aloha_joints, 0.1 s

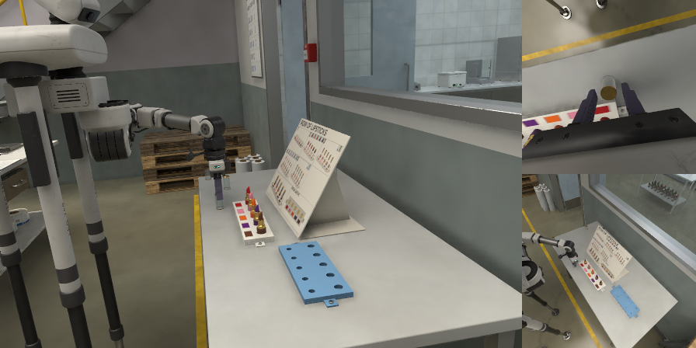R joints -94 95 93 139 89 85 135, 531 133 52, 0 1 -100, 0 100 1, 44. Torso joints 651. Base. Camera 479 -1170 459, 14 95 -26, 98 -17 -7
[-1.633, 1.655, 1.624, 2.422, 1.559, 1.476, 2.359, 0.40, 0.651, 0.000, 0.000, 0.000]

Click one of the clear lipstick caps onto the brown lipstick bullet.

[-1.632, 1.646, 1.651, 2.422, 1.585, 1.466, 2.356, 0.40, 0.651, 0.000, 0.000, 0.000]
